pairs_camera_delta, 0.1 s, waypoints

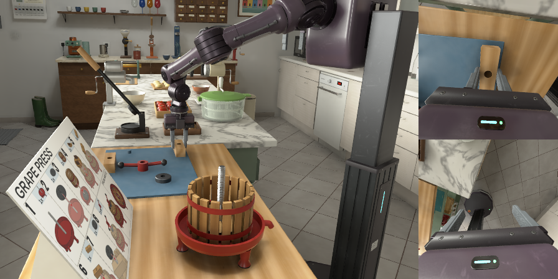R 383 -422 1670, -2 95 31, 76 -18 63, 110. L -117 21 1420, -3 95 31, 98 -4 20, 36. Base. Camera 500, 3 -95 -31

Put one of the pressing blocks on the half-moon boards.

R: position x=-1 y=+0 z=-1 rotation rx=+0.0 ry=+0.0 rz=+0.1 | L: position x=+1 y=-21 z=-7 rotation rx=-0.1 ry=-0.2 rz=-0.2 grip=-13 | base forward=+0 left=+0 turn_left=+0.0
